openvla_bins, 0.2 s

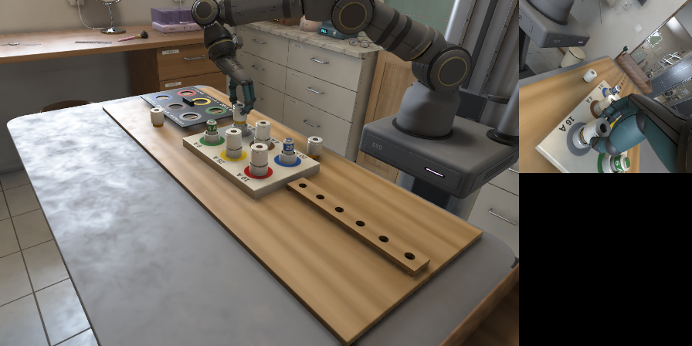R -45 -153 851, -4 85 52, 62 43 -65, 26, tips 13 19 104, 20 58 105, 5 58 105. Base. Camera 408, 4 -86 -52

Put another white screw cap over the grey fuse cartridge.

128 131 130 128 128 128 37 128 128 128 128 128 128 128 128 128 128 128 128
